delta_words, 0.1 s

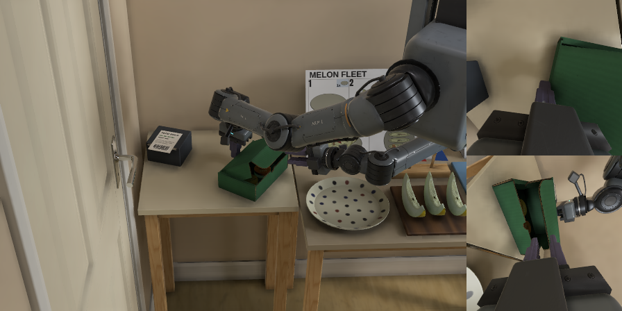R 175 1167 1612, -81 30 51, -25 -95 16, 24. L 4 1226 1710, 0 99 17, 84 9 -53, 0. Base. Camera 1289, 0 59 81, 100 0 0

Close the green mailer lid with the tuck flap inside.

R left 5 up 4 away 3 tipnear 1 tipright 2 L right 0 B500500500
